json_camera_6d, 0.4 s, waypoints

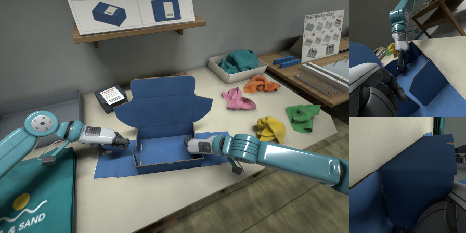R 74 102 597, -8 -6 99, -99 9 -8, 0, tips 15 40 123, 21 52 126, 3 51 125. L -197 121 523, 25 62 74, -95 30 7, 16, tips 17 -25 106, 17 -69 107, 6 -44 74. Base. Head 0 47. Camera 1327, 0 -68 -73
{"right": {"position": [0.074, 0.102, 0.597], "rotation": [0.084, 0.994, 0.064, -0.993, 0.089, -0.078], "gripper": 0.000, "thumb": [0.015, 0.040, 0.123], "index": [0.021, 0.052, 0.126], "middle": [0.003, 0.051, 0.125]}, "left": {"position": [-0.197, 0.121, 0.523], "rotation": [0.182, 0.720, -0.670, -0.950, 0.303, 0.068], "gripper": 0.016, "thumb": [0.017, -0.025, 0.106], "index": [0.017, -0.069, 0.107], "middle": [0.006, -0.044, 0.074]}, "base": [0.000, 0.000, 0.000], "head": [-0.001, 0.821]}

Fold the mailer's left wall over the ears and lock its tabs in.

{"right": {"position": [0.075, 0.105, 0.601], "rotation": [0.086, 0.994, 0.072, -0.993, 0.091, -0.078], "gripper": 0.000, "thumb": [0.017, 0.068, 0.110], "index": [0.019, 0.033, 0.117], "middle": [0.004, 0.044, 0.121]}, "left": {"position": [-0.210, 0.120, 0.520], "rotation": [0.182, 0.721, -0.668, -0.953, 0.298, 0.062], "gripper": 0.016, "thumb": [0.017, -0.025, 0.106], "index": [0.017, -0.069, 0.107], "middle": [0.006, -0.044, 0.075]}, "base": [0.000, 0.000, 0.000], "head": [-0.001, 0.821]}
